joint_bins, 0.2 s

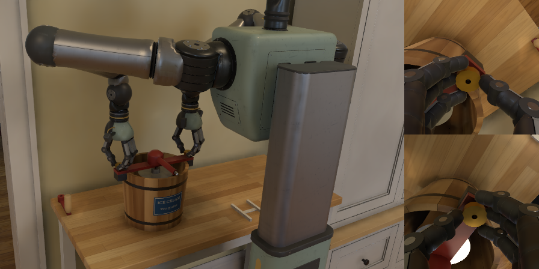R joints 103 1 -115 109 -63 4 -19, 388 41 232, 0 0 -100, -81 -58 0, 23, tips 0 -18 145, 23 13 145, 0 23 147, -23 14 145. L joints 103 62 -120 129 -73 -7 14, 386 302 232, 0 1 -100, 77 64 1, 23, tips 0 17 144, 23 -13 145, 0 -24 148, -23 -12 145. Torso joints 852. Base. Camera -789 783 806, 78 -53 -35, -54 -84 6

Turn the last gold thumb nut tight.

119 132 138 128 115 121 214 16 128 127 127 128 128 128 128 128 128 128 128 128 133 127 123 128 131 130 38 16 128 130 128 128 127 128 128 127 128 128 128 128 127 128 128 128
